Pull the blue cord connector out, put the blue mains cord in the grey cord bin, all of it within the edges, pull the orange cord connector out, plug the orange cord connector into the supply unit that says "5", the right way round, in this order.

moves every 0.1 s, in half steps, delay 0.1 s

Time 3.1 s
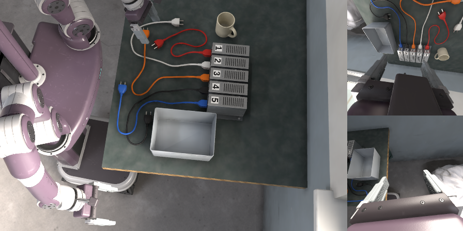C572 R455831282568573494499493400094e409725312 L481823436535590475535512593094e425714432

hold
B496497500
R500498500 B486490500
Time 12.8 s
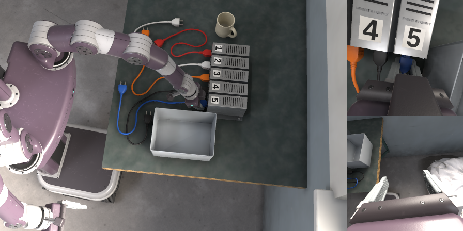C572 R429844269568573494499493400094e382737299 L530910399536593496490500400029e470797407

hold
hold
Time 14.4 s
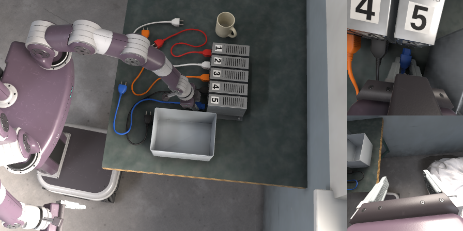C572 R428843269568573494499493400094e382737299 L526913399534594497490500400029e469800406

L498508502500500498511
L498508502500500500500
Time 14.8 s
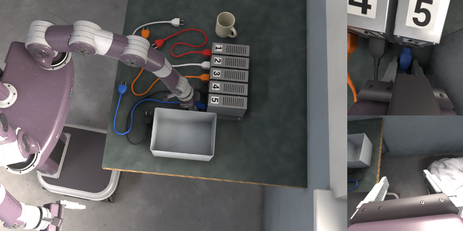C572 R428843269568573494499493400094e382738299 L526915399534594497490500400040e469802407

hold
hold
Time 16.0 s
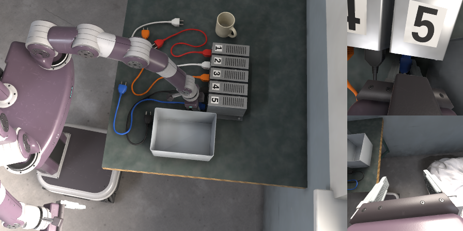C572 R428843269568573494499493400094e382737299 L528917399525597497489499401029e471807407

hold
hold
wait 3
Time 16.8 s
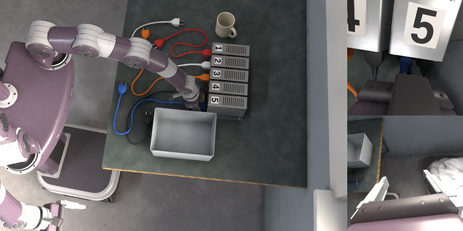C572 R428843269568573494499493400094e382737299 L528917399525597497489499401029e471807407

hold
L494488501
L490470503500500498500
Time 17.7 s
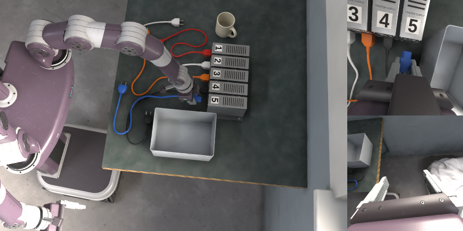C572 R428844269568573494499493400094e382738299 L521894400529596496489499401029e468780407

L462396503500500496500
L460396500499500494500
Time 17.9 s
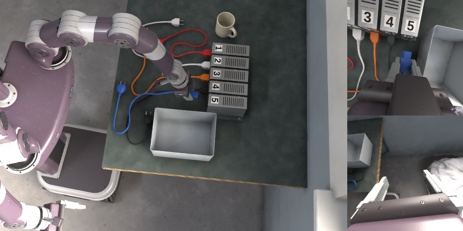C572 R428843269568573494499493400094e382738299 L517882400531595496489500401029e463769408

L456396500499498494500
L456398500499498494500
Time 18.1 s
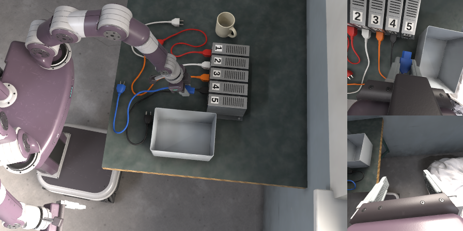C572 R428844269568573494499493400094e382738299 L513871400534594496489499401029e456758408

L456400500501500492500
L456400502501500492500
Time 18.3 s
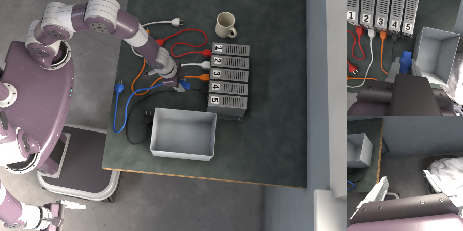C572 R428843269568573494499493400094e382738299 L508860401537593495490499401029e449749409

L454398502499500492500
L452400502499500492500
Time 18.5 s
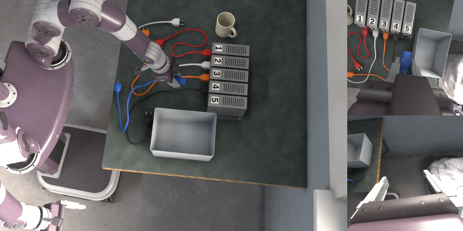C572 R428844269568573494499493400094e382738299 L503849401541591496490500401029e439741410

L453398504499500490500
L453398506499500488500
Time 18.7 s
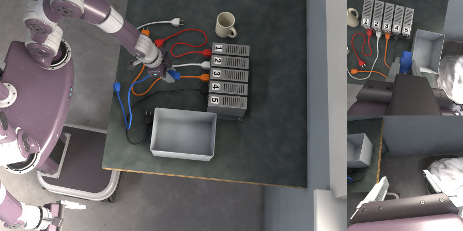C572 R428843269568573494499493400094e382738299 L498838401544589495490499401029e428734412

L457396510499502488500
L459398512499502490500
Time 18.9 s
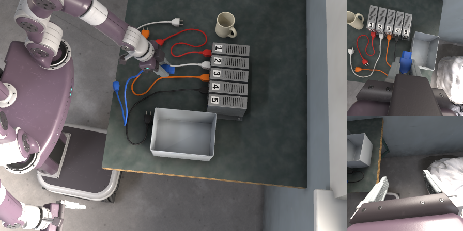C572 R428843269568573494499493400094e382738299 L493827401549587494490499401029e416728413

L465396515499500490500
L468392519499502488500
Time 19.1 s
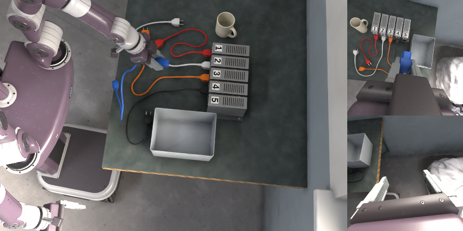C572 R428843269568573494499493400094e382738299 L489816403553585494489499401029e404725416

L474392520499502486500
L480392520499502486500
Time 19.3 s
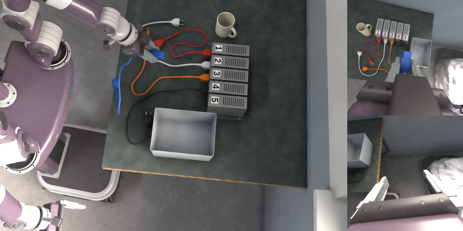C572 R428843269568573494499493400094e382738299 L485804405557582493488499401029e392724418

L490388519499502486500
L501386514499504484500
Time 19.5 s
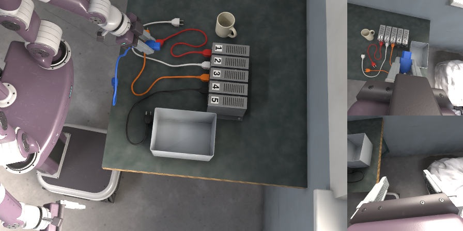C572 R428843270568573494499493400094e382738299 L483793407562578492488500401029e383724419

L513388507497504484500
L526388498498502482500
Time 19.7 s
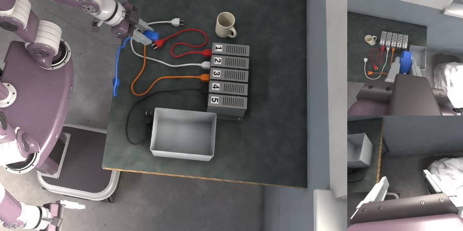C572 R427843270568573494499493400094e382738299 L482781408566574491486500401029e377725419

L538394483498502480500
L549400470498502480500
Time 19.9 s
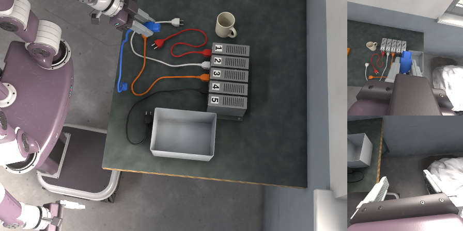C572 R427843270568573494499493400094e382738299 L485768408571570489485500401029e376725419

L556412457496502480500
L559424445496502480500
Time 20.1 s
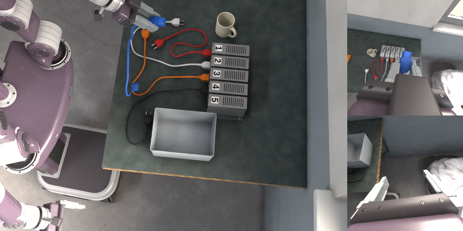C572 R427843270568573494499493400094e382738299 L490757405576565489485500401029e379724419

L560434435496500480500
L559446429496500480500
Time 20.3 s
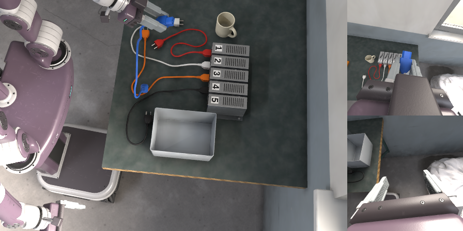C572 R428843270568573494499493400094e382738299 L497749399580559488484500401029e384723419

L553458424498500482500
L547470426497500484500
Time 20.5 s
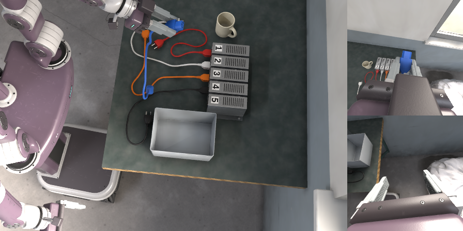C572 R428843270568573494499493400094e382738299 L503743391584553487485500401029e390723418

L543478428495500486500
L536486433497500486500
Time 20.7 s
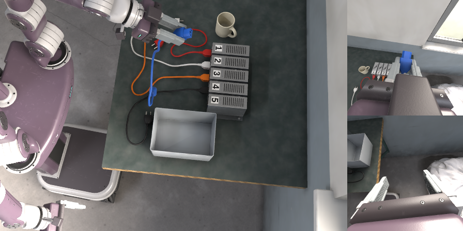C572 R428843269568573494499493400094e382738299 L509740383587548488486501401029e396723416

L530492438499500488500
L525494444497498490500
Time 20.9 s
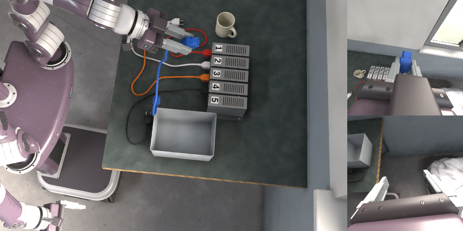C572 R428843269568573494499493400094e382738299 L513738375589544488486500401029e401723414

L523496450497498492500
L518498455499500492500
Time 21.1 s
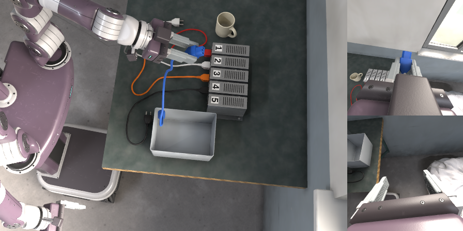C572 R428843269568573494499493400094e382738299 L516737369591540488487500401029e405724410

L513500463501500494500
L511500471499500494500
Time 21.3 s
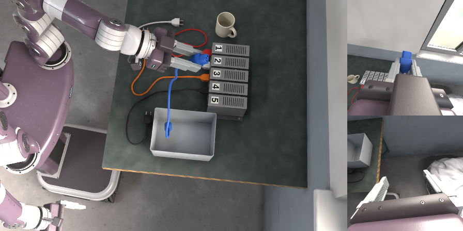C572 R428843269568573494499493400094e382738299 L519737363592538489488500401029e408725408

L508498477
L506500482500500498500
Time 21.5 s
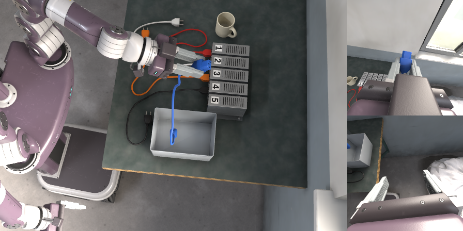C572 R428844269568573494499493400094e382738299 L520737360593536489488500401029e410725406

L503498490500500498500
L502498496
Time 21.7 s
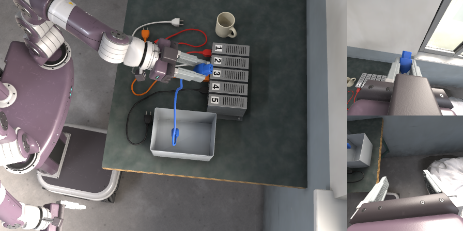C572 R428843269568573494499493400094e382738299 L521737357593535489488500401029e412726404

hold
hold
